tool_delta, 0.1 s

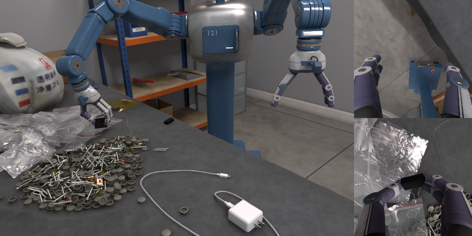R -322 413 972, 22 96 18, 96 -17 -24, 37, tips 0 -27 145, 12 28 147, -12 27 146. L 340 296 752, 0 100 0, -99 0 13, 126, tips 0 75 145, 12 -74 147, -12 -74 147. Camera 450, -3 40 92, 100 7 0

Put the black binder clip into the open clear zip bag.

R500500500500499500485t500508498i500491498m500494499 L500500500500500500500
